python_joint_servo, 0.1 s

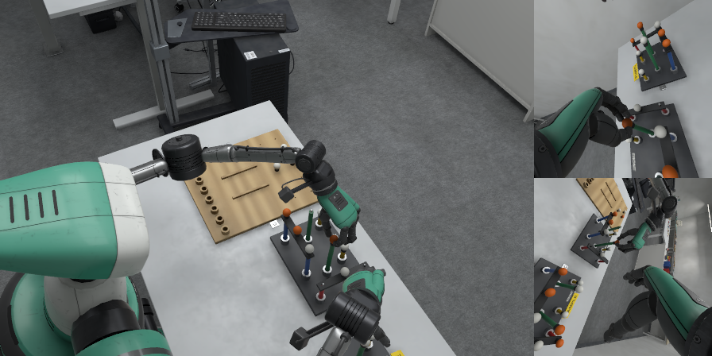R joints -1 114 39 103 121 -64 -57, 540 -309 329, 46 -27 -84, 31 94 -13, 96, tips 15 -12 123, 21 106 124, 4 106 125, -13 107 122, -28 104 102. L joints 98 12 -62 65 85 -76 -21, 620 -65 185, 0 0 -100, -34 94 0, 15, tips 15 -32 125, 24 -61 125, 6 -62 125, -10 -41 66, -21 -39 59. Torso joints 151. Base. Camera 180 -571 1211, 29 56 -78, 89 -45 1
right.servo_j([-0.024, 1.988, 0.686, 1.793, 2.115, -1.111, -0.993])
right.gripper.move(0.096)
right.move_thumb(0.015, -0.012, 0.123)
right.move_index(0.021, 0.106, 0.124)
right.move_middle(0.004, 0.106, 0.125)
right.move_ring(-0.013, 0.107, 0.122)
right.move_little(-0.028, 0.104, 0.102)
left.servo_j([1.705, 0.201, -1.090, 1.134, 1.490, -1.320, -0.366])
left.gripper.move(0.015)
left.move_thumb(0.015, -0.032, 0.125)
left.move_index(0.024, -0.061, 0.125)
left.move_middle(0.006, -0.062, 0.125)
left.move_ring(-0.010, -0.041, 0.066)
left.move_little(-0.021, -0.039, 0.059)
torso.move(0.151)
base.move(0.000, 0.000, 0.000)

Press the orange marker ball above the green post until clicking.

left.gripper.move(0.000)
left.move_thumb(0.015, -0.035, 0.125)
left.move_index(0.024, -0.056, 0.125)
left.move_middle(0.006, -0.057, 0.125)
left.move_ring(-0.010, -0.041, 0.067)
left.move_little(-0.021, -0.039, 0.060)
